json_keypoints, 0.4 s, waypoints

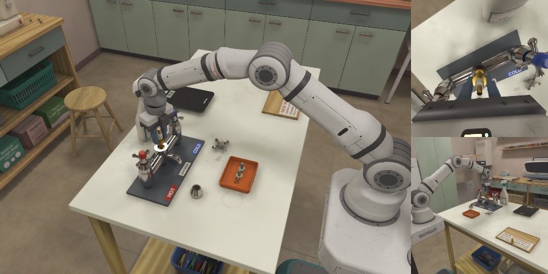R 749 -15 139, 1 0 -100, -36 -93 0, 30. Base. Camera 279 728 900, 28 -70 -66, -93 -36 -1
{"arm": {"points": [748.2, -14.1, 259.3, 758.3, 8.6, 139.3, 740.4, -37.7, 139.3]}, "base": [0.0, 0.0, 0.000]}

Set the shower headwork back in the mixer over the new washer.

{"arm": {"points": [748.0, -14.2, 249.5, 756.5, 4.0, 129.5, 742.0, -33.5, 129.5]}}
